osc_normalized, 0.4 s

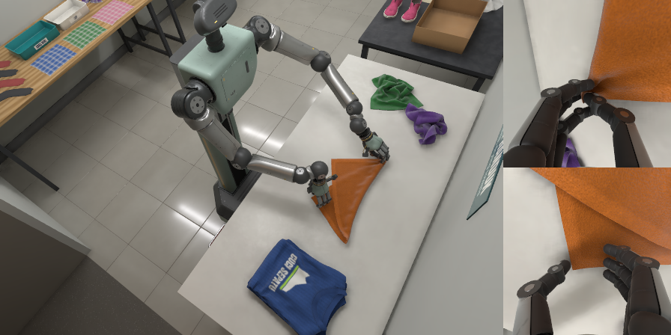R 575 -101 830, 3 -5 -100, 90 -44 5, 50, tips 0 -35 145, 23 33 147, 0 33 146, -23 33 147. L 748 245 841, 65 3 -76, -76 -1 -65, 0, tips 0 3 143, 23 1 142, 0 -15 149, -23 8 141. Base. Camera 873 -750 2266, -39 37 -84, 82 56 -14

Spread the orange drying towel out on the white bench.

[0.000, -0.002, -0.020, -0.003, 0.009, -0.010, 0.20, 0.000, 0.000, 0.000, 0.000, 0.000, 0.000, 0.000, 0.000, 0.000, 0.000, 0.000, 0.000, 0.000, 0.000, 0.000, 0.000, 0.000, 0.000, 1.00, 0.000, 0.000, 0.000, 0.000, 0.000, 0.000, 0.000, 0.000, 0.000, 0.000, 0.000, 0.000, 0.000, 0.000, 0.000]
